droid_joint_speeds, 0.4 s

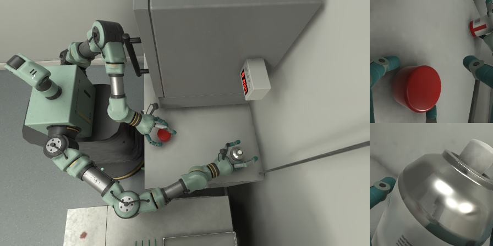R joints 92 45 -96 68 -131 4 -47, 810 -294 74, 93 35 -12, 35 -94 0, 110, tips 0 -63 146, 55 32 146, -54 32 146. L joints 136 -11 -115 112 -131 67 101, 469 -162 48, 73 -24 -64, 61 -19 77, 100, tips 0 58 147, 50 -29 147, -50 -29 147. Torso joints 197. Camera 520 -436 915, 4 35 -94, 100 -8 2

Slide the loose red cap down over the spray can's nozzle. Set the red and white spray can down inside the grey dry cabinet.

[0.00, 0.00, 0.00, 0.00, 0.00, 0.00, 0.00, 0.40, 0.000, 0.038, 0.001, -0.028, -0.015, -0.002, 0.028, -0.015, -0.002, 0.00, 0.00, 0.00, 0.00, 0.00, 0.00, 0.00, 0.45, 0.000, -0.035, 0.000, -0.023, 0.016, 0.000, 0.024, 0.015, 0.000, 0.000]
